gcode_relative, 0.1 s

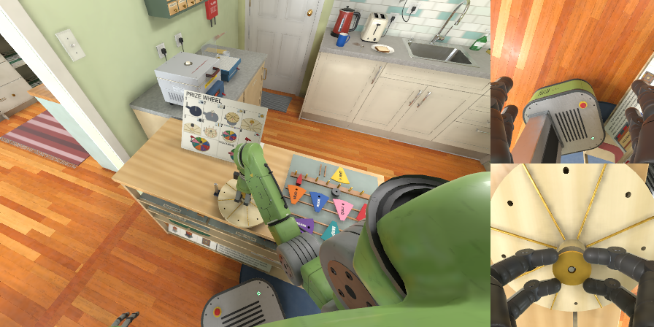R 450 -138 925, 1 0 -100, -76 65 -1, 23, tips 18 -21 130, 18 19 129, -18 19 129, -18 -20 130. L 164 426 684, 0 0 -100, 95 -30 0, 126, tips 18 74 147, 18 -74 147, -18 -74 147, -18 74 147. Base. Head -20 52. Camera 102 9 1614, 58 -23 -79, -34 -94 2

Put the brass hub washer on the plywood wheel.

T1 G91 G1 X0.0 Y0.1 Z-3.4 A0.0 B0.0 C0.0 S21.2
